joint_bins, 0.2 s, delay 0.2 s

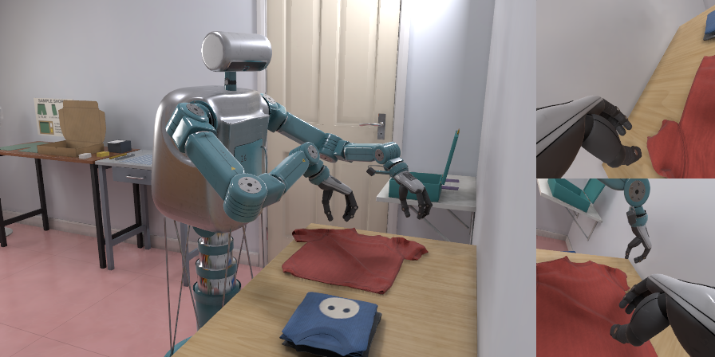R joints 63 27 -72 120 32 -80 53, 441 -10 141, 1 4 -100, 86 51 3, 31, tips 15 24 124, 21 70 126, 4 70 125. L joints 60 32 -52 81 50 -53 9, 641 164 122, 13 -7 -99, -87 47 -15, 32, tips 15 -23 125, 21 -70 126, 4 -70 125. Torso joints 290. Base. Camera 799 -1299 580, -40 88 -24, 91 42 0

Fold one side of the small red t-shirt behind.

128 134 134 120 126 130 129 82 128 128 128 128 128 128 128 128 128 129 123 128 126 116 122 142 86 128 128 128 128 128 128 128 128 128 128 128 128 128
